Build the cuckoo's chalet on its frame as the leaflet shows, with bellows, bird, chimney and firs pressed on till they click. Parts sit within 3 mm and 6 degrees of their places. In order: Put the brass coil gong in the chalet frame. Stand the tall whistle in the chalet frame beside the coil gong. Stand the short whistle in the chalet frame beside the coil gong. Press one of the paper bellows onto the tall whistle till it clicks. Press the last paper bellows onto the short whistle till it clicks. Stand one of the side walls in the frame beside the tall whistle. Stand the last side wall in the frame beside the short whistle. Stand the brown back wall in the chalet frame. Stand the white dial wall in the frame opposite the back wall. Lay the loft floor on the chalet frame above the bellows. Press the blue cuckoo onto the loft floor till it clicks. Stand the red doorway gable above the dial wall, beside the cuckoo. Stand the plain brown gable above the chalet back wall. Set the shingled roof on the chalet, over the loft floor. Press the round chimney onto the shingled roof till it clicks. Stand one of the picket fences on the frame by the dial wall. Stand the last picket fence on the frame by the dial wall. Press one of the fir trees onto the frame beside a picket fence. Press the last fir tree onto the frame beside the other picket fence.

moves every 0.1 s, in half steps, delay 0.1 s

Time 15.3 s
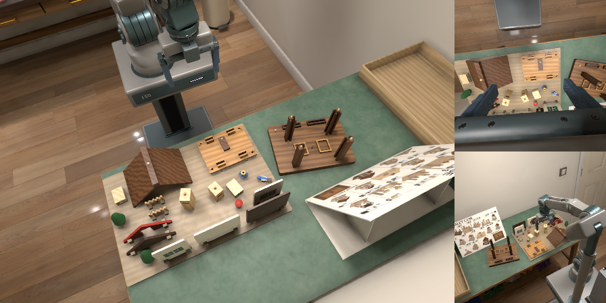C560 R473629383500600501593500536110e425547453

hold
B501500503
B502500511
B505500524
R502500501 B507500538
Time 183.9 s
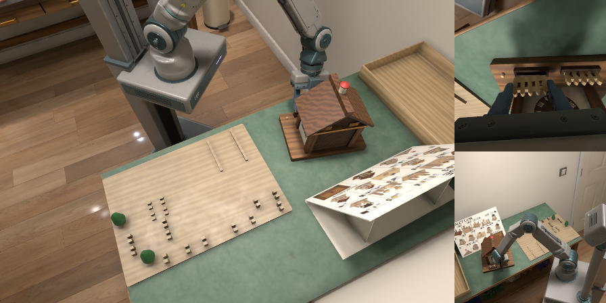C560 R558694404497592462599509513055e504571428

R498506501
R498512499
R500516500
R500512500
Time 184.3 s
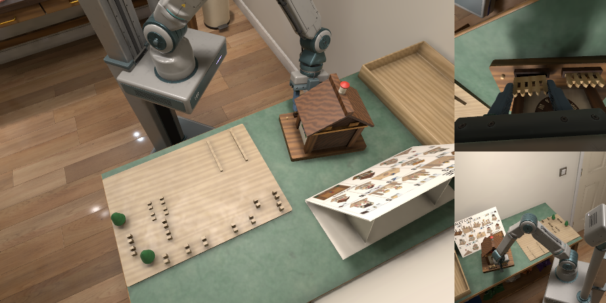C560 R557695404497592462599509513055e505572428

R502508501
R504504501498500499500
R504504501499500496500
R500506500501500490500
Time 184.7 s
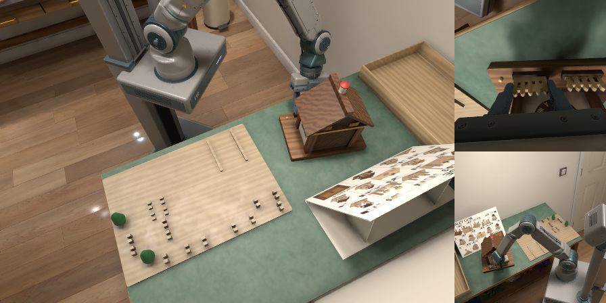C560 R558697404497592461599509513055e506573428

R498506499502500486500
R496506499501500488500
R498508501502500492500
R498508499
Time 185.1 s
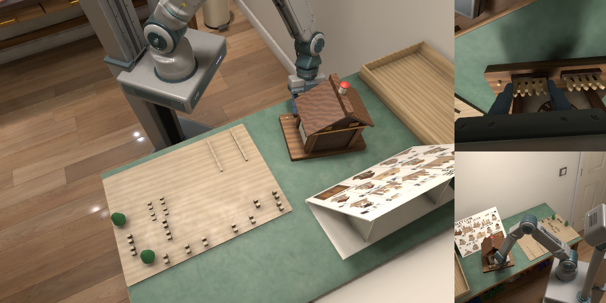C560 R558698404504592462599501513055e505572429

R498506499
hold
hold
R500502500499500502510
R500502500499500502506
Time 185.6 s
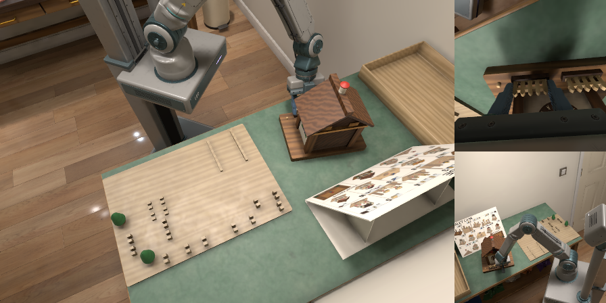C560 R557699404505593462599500513055e505572429

R500500500500500500500
hold
R497488510
R495468524e480478519
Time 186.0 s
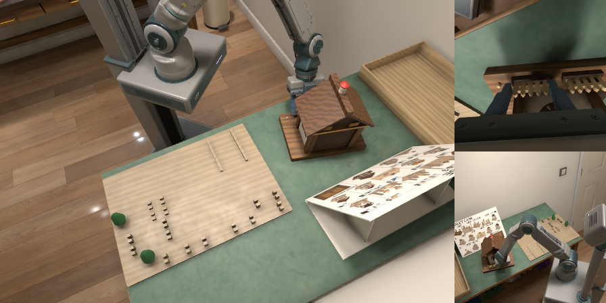C560 R557699404505592462599500513061e505572429

R480448527
R453438511
R423448480
R400468448
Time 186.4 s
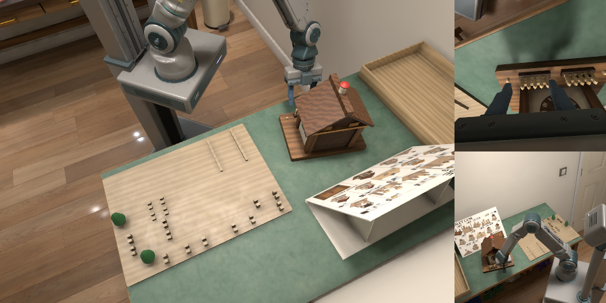C560 R553691408505592462599500513061e498566433

R389488429
R386500419
R387504415
R387506415
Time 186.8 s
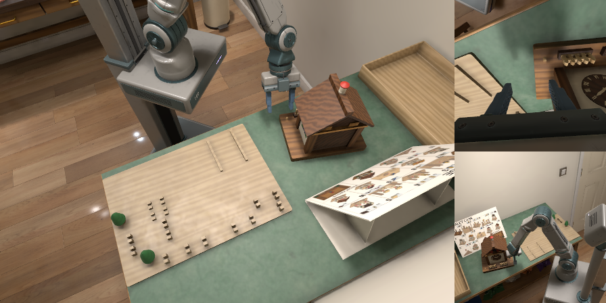C560 R532687396505592462599500514061e484558431

R389508414
R392508413
R392508411
R393508409e483502472
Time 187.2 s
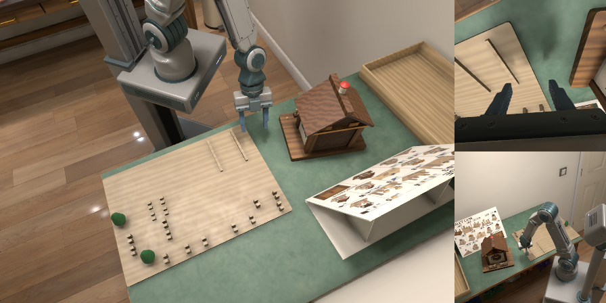C560 R510688379505593463599500513061e476556426

R394508407
R398508406
R399504404
R399502402
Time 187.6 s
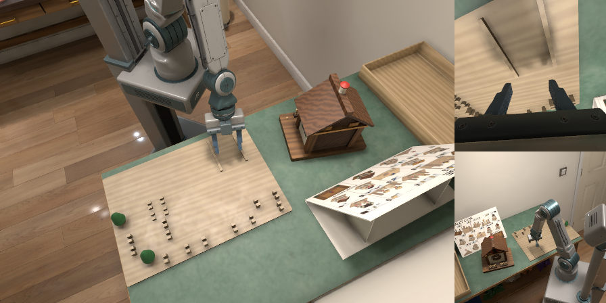C560 R489690361505593463599500513061e472557419

R402496401e462514445
R406490398500498500500e484518454
R414480394500498500481
R421470390
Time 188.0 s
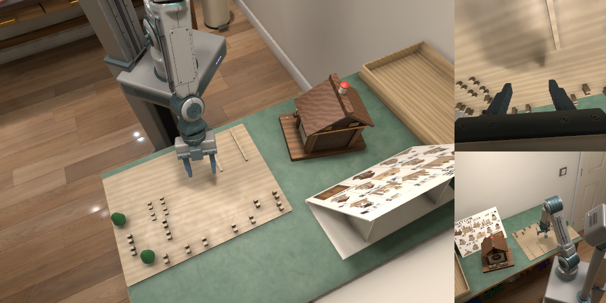C560 R469690341506593463599499514061e465560408

R429458386
R438450384
R441448385
R439452385
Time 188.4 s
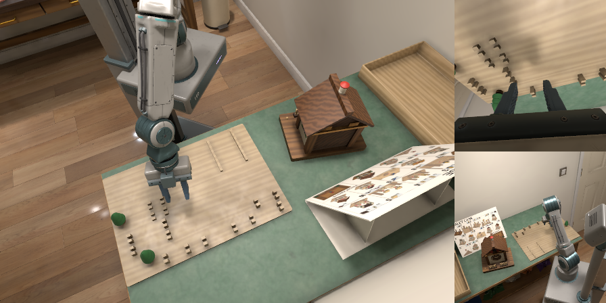C560 R455682319506593463599499514042e467565400

R435468388
R432492391e483560422
R435524406e477566422
R450552429
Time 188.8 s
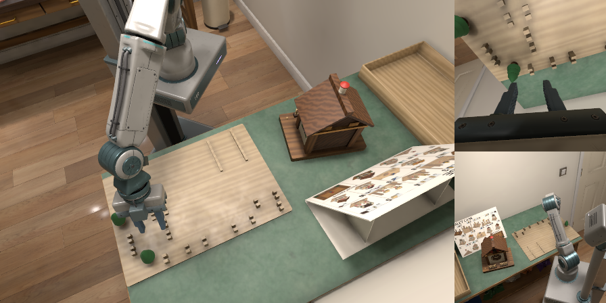C560 R442675297506593463599499514042e465574387

R467562457
R485560479
R496542493
R498522499
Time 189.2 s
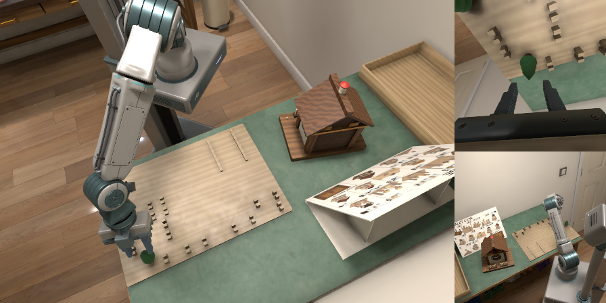C560 R434686286506593463599499514042e461585376

R499504502500500500500
hold
hold
hold
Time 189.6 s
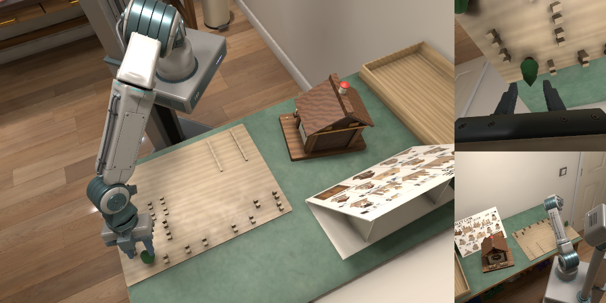C560 R434689286506593463599500514042e460586375

hold
R502514499
R501530496
R501536498
R498530499
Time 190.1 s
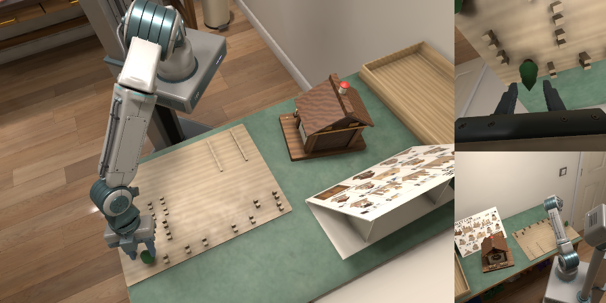C560 R434693286506593463599500514042e460587374

R499516502498500499500
hold
hold
R500500500500500500460
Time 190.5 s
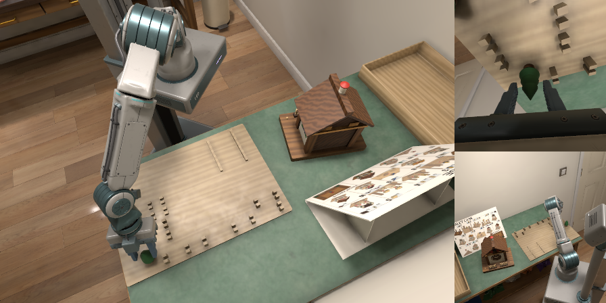C560 R434696286506593463599499514042e459589373

R500500500500500500460
R500500500500500500463
hold
R500498500
R500490500
R500480500
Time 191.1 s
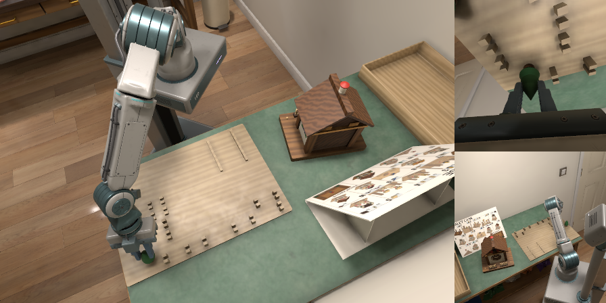C560 R434696286506593463599499514024e459589373

R500474500
R502474501
hold
R500494500
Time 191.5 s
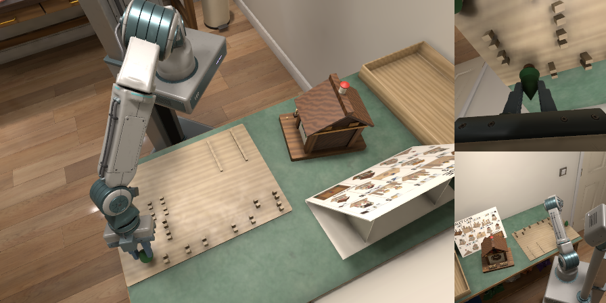C560 R434691286506593463599499514024e459587374

hold
hold
hold
R507474506
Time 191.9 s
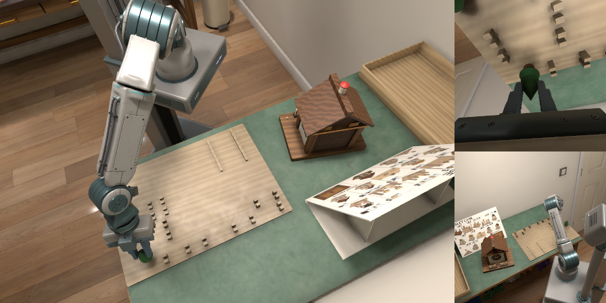C560 R434690286506593463599499514024e459587374

R516450515
R538434536
R556440560
R573450579
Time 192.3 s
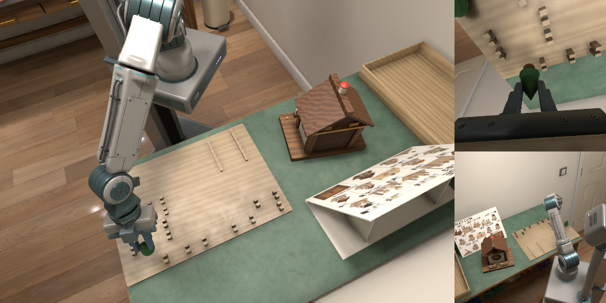C560 R439681290506592462599499514024e462581380

R583458595e547436589
R587468604
R588472606
R585472610
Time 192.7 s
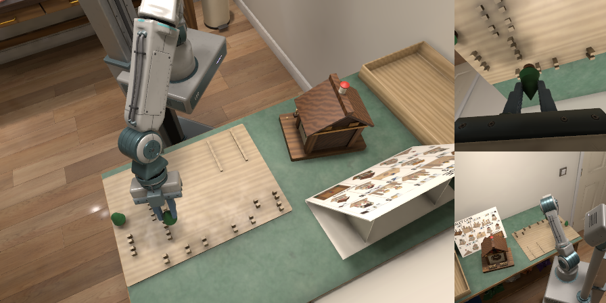C560 R455673309506592462599499514024e470568397

R582470611
R581470611
R581468611
R579466610e484464608
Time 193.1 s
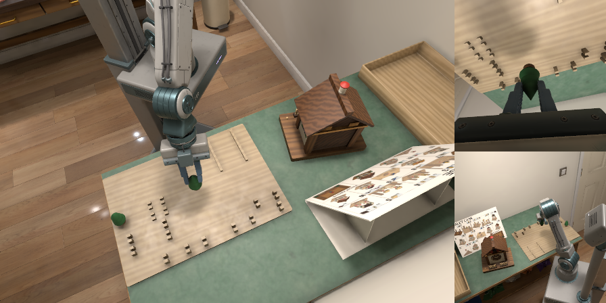C560 R471667331506592462599499514024e473558418

R578466612e459464600
R575468607501500498500e436468586
R574470605e421474565
R575470603e409480541
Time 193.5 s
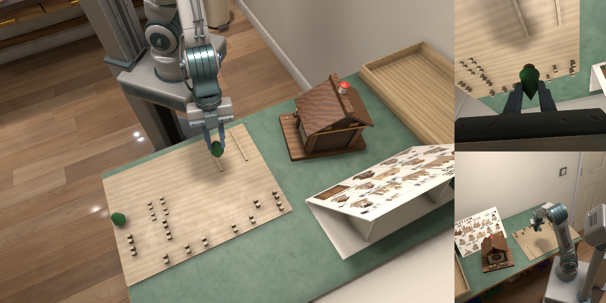C560 R487661353506593463599499514024e466551438

R575470601e408486517
R579474600
R585476602
R594480602
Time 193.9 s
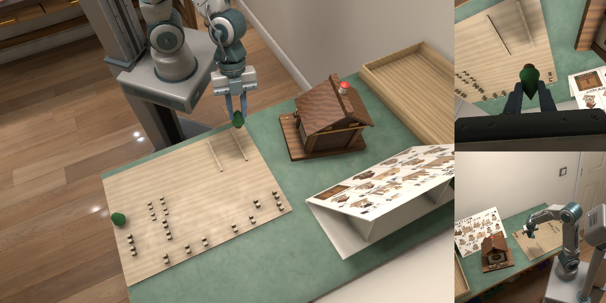C560 R502656373506593463599499514024e449548443

R598486599
R605496592
R611504586501500498500
R617514577
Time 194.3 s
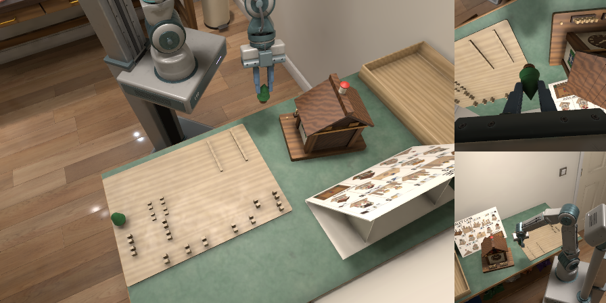C560 R522653392505592462599500514024e453548446

R622522568
R625530559
R625536550
R626542540
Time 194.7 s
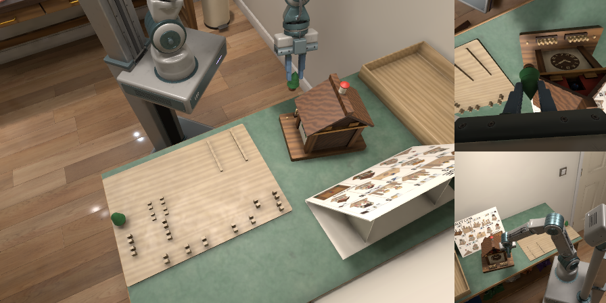C560 R546658405506592462599500514024e474552455

R626550532
R626556524
R624560519
R618564511
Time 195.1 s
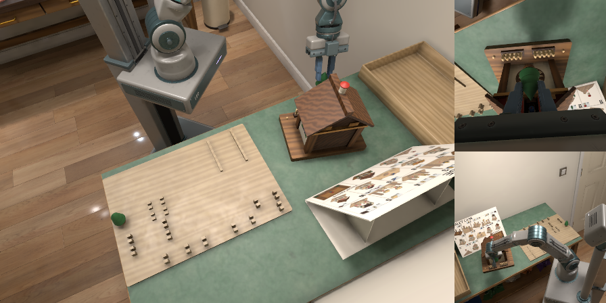C560 R571668411505592462599500514024e497564461

R610566502501500498500
R588566490
R562564478
R535554473
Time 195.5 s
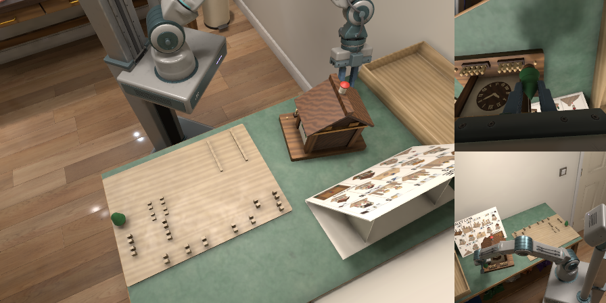C560 R591681412505593462599500513024e516580461

R517540471
R506522479
hold
hold
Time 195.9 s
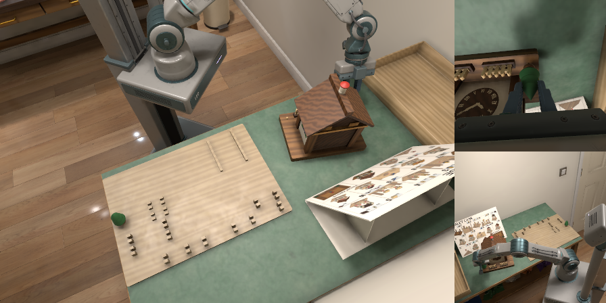C560 R594688407506592462599499514024e522587458

hold
R498508499
R496514499498500499500
R496520499
R498518499
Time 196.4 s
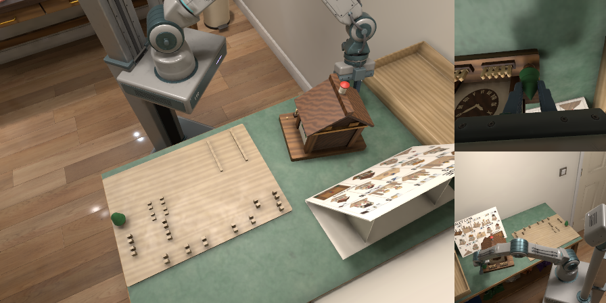C560 R594690407506592462599499514024e522588458

R499516498
R501514498
R500514500
R500518500
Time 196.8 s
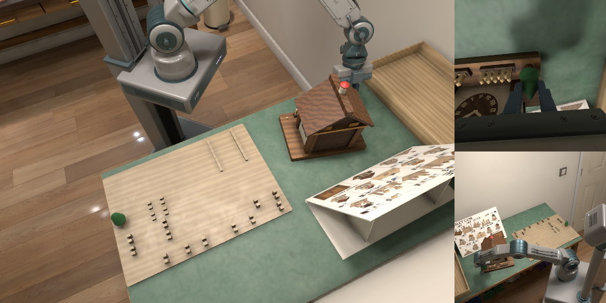C560 R594692407507592462599499514024e523589459

R500518500
hold
hold
R498506499
R498496499
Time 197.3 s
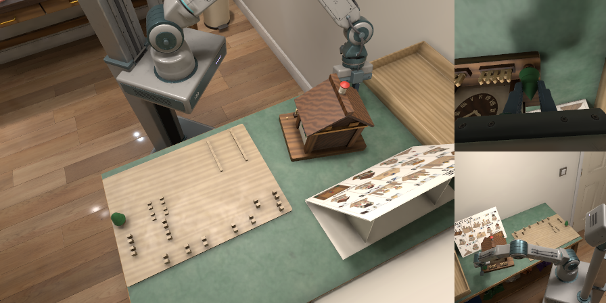C560 R594692407507592461599499514024e523590459

R498494499
hold
hold
R500498500
R500500500500500500510
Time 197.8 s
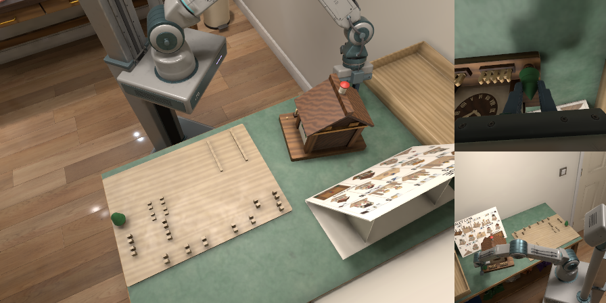C560 R594692407506592462599499514024e523589459

R500502500500500500507
R499498504
R497480518
R494456536
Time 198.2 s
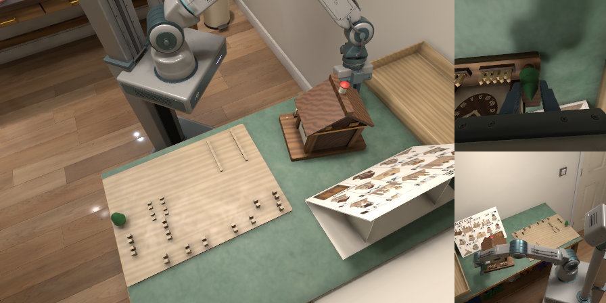C560 R594692407506592462599499514031e523589459

R490434555
R489420568
R488406578
R483398582
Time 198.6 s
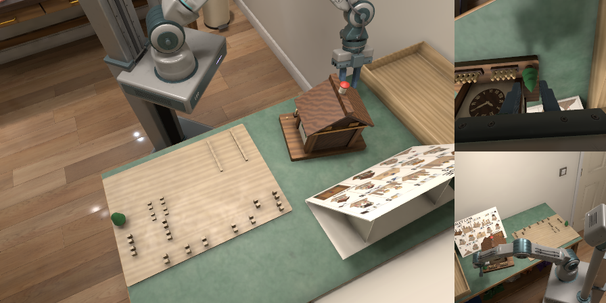C560 R592681417506592462599499514031e517582464

R471394579
R455400564
R424424518
R397456466
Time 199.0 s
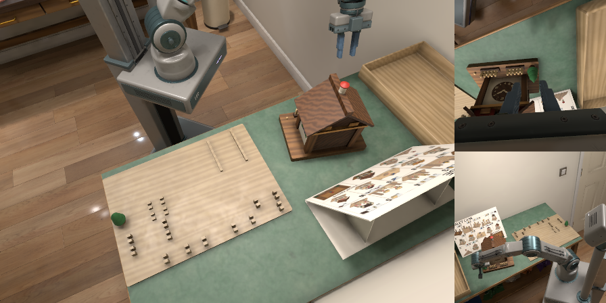C560 R587661432507592462599499514031e504571470

R386484428
R390500412
R398512406
R399516402
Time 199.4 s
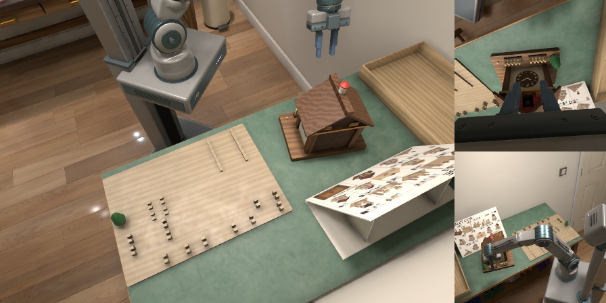C560 R566655422507592462599499514031e488559465

R399518402
R399518402
R399518404
R399518404499500502511
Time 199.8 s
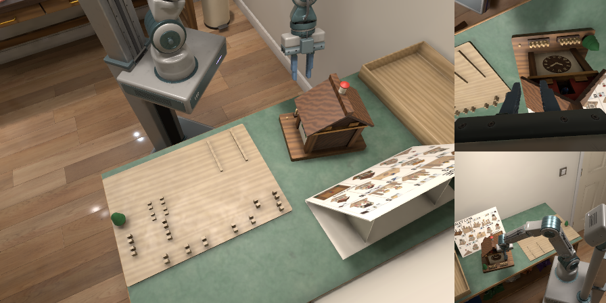C560 R546659403507592462599499514031e478553456

R398516406
R395516408
R394518411
R392518411
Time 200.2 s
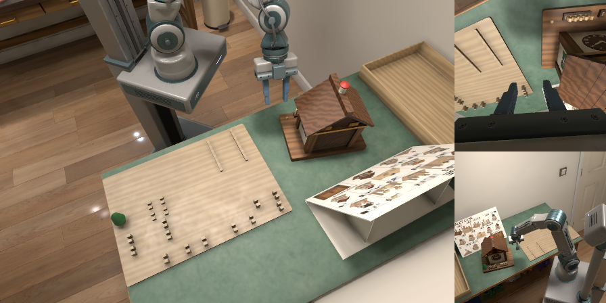C560 R525662384506592462599499514042e470551449

R392518413
R387518415
R386518419
R385518421
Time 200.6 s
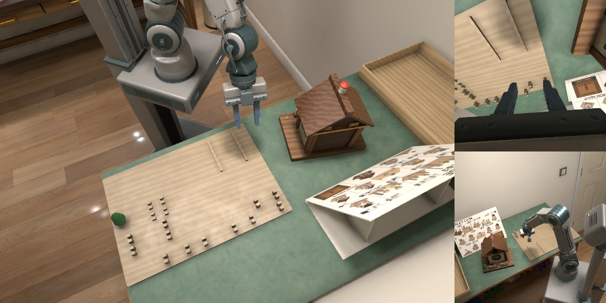C560 R504666367506592462599499514042e465550441

R390518427
R395516432
R399514438499500502500
R399516440
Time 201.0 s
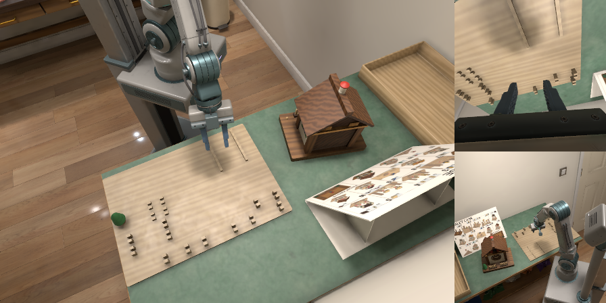C560 R482669353507592462599499514042e461550432

R397516439
R390516439
R386516440
R380516439502500501500e455520439
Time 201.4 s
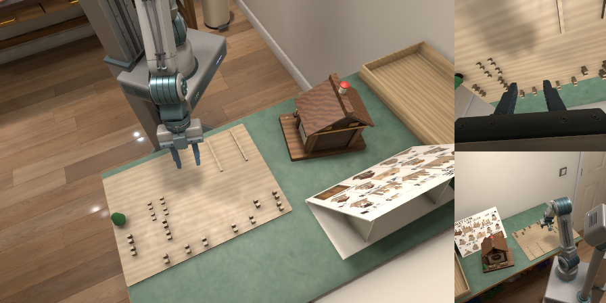C560 R462673341506592462599499514042e455552421

R377518436e451524438
R377518436e445526438
R375518437
R376518437
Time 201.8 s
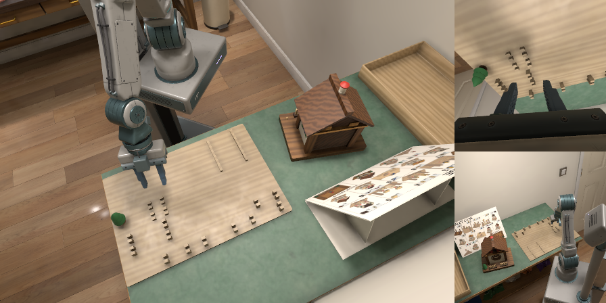C560 R438676329506593463599499514042e444557409

R384522440499500502500
R401530447
R421538456
R452544472
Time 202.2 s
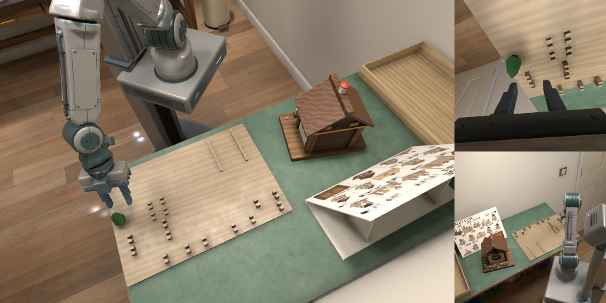C560 R415681317506593463599499515042e432564397

R477544485
R493528496
R498510499
hold
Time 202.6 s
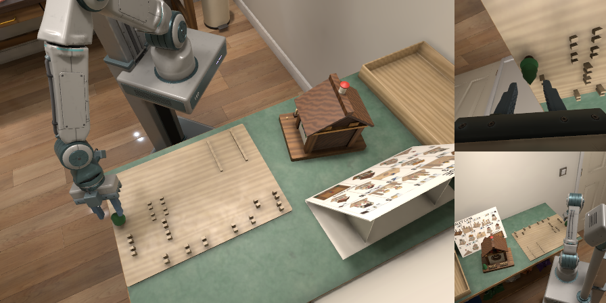C560 R408689313506593463599499514042e426570391

R502500501
hold
R500510500
R502524501
